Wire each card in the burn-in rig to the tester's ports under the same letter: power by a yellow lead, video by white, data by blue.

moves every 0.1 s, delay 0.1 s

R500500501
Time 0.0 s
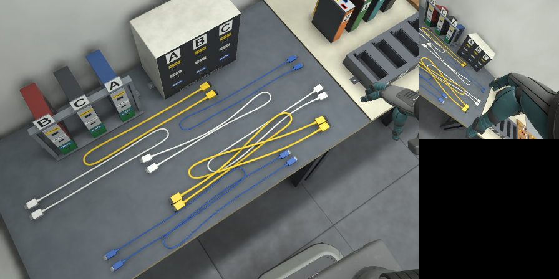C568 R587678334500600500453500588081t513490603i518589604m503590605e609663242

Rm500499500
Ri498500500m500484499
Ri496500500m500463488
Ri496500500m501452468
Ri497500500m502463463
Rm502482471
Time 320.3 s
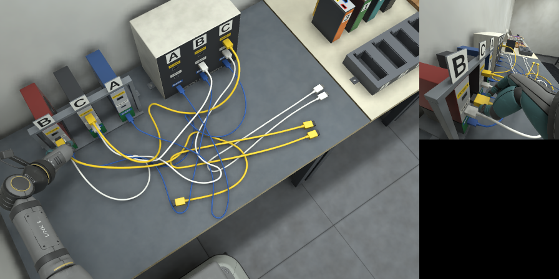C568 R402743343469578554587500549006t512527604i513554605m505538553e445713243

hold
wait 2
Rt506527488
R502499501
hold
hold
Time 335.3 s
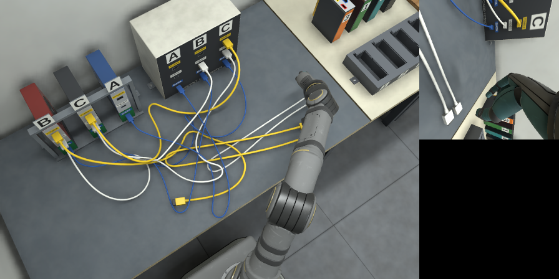C568 R577757399551577538440500580017t513518605i512560605m506537562e542698292

R500518500500500499500
R500519500
R500516500
R499512501
R500506501
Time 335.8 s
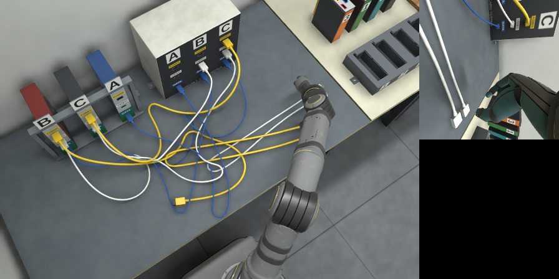C568 R577763399552576538440500580017t513518605i512560605m506537562e544699293

hold
R500501500
hold
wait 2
R499501500t500506500i500494500
R499504501
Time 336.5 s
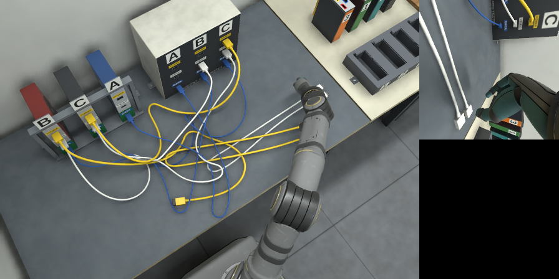C568 R578765399552576538440500580017t513518605i512560605m506537562e545700293

R500507501500501500500t500506500i500494500
R500509501t500504499i501495499
R500511501500502500500t501515495i502485495m500500498
R500511501t500504499i501495499m499500500
R500511501t501511497i502490497m500500499
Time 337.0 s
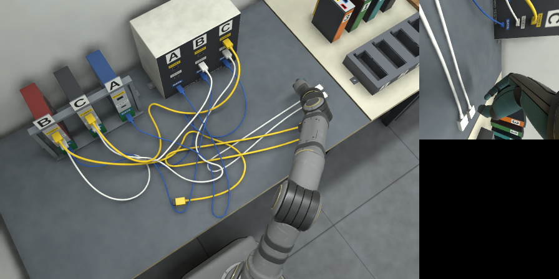C568 R578768400552576538441500581004t513527604i513550604m506537562e545700294

R501511501499501501500t501514495i502488495m500500497
R501513502499501501500t500494502i499507502m500500501
R502514503
R505515505500501500500m500500502
R508516506t499494501i499506501m500500501
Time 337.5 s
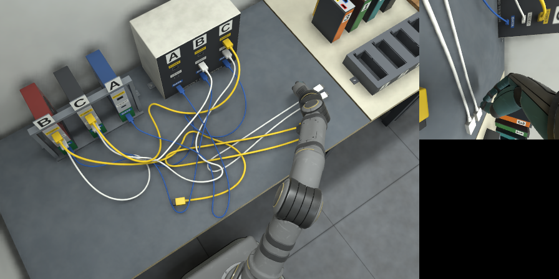C568 R578773400552577536443500582000t513531604i514548604m505537561e547702296

R509514506t499495500i499505500
R507511505t500498500i500502500
R505505503t500494500i500506500
R502502501
R502500499t500494500
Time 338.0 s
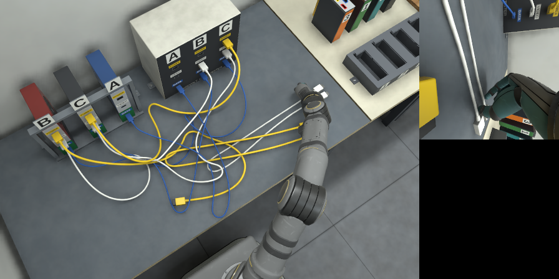C568 R581778402553577536443500582009t513524604i513555605m505537562e550706298

R502500497t500497500
R502500497
R502500497
hold
hold
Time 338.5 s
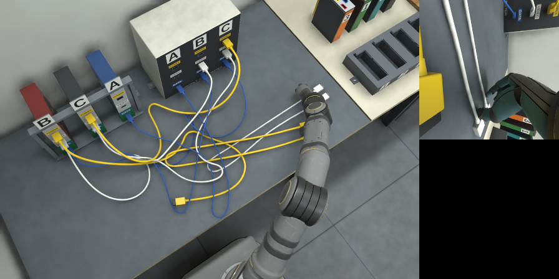C568 R582778401553577536443500582017t512519604i513559605m505537562e551706298

hold
hold
R501498502
R502496505500501500500
R505494509500502500500
R506494512
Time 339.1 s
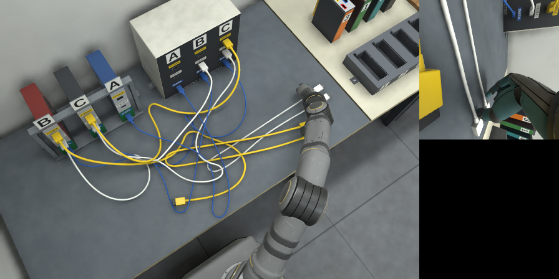C568 R582777402553577536443500582017t512519604i513559605m505537562e550706298

R508497512501502499500
R508502510
R507505507
R505505504
hold
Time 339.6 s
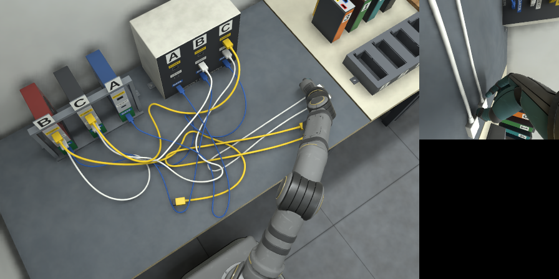C568 R585777406554576536445500584017t513519604i513559605m505537562e549709301

hold
hold
R500500500t500503500i500498500
Rt500506500i500495500
hold
Rt500505500i500495500
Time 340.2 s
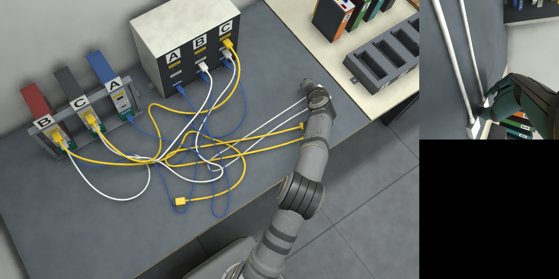C568 R586778406554576536445500584012t513522604i513557605m505537562e550710302

Rt500504500i500495500
Rt500499500i500498500
Rt501510497i501490497m500500499
Rt502521492i503480491m500500497
Rt504529487i505473487
Rm500500497
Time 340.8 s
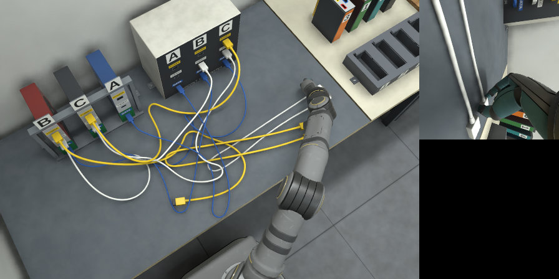C568 R586778406554576536445500584007t513526604i513552605m505537561e550710302

Rt503528488m500500497
hold
Rt503527488m500500497
hold
hold
R499497500m500500498
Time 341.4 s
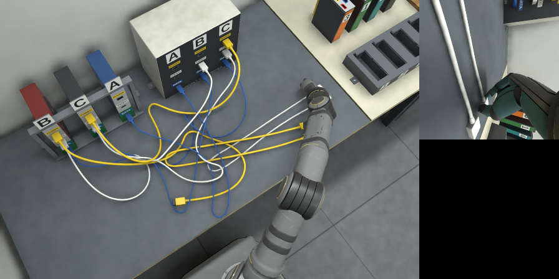C568 R586778406554576536445500584006t512526604i513552605m505537556e550710302

R499493500
R497483499500499500500
R494472499500498500500m500501498
R490458497500494500500
R486447496499491501500
